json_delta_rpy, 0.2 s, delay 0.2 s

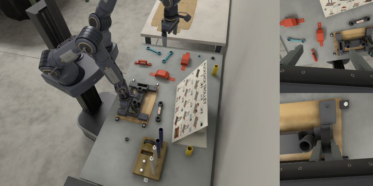R 435 -78 75, 14 3 -99, 26 -96 1, 20. L 517 257 401, 0 0 -100, 0 -100 0, 110. Base. Camera 905 -533 1095, -39 46 -80, 84 54 -10

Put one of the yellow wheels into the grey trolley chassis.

{"right": {"position": {"x": 0.0, "y": -0.4, "z": -1.2}, "grip": 0.00}}
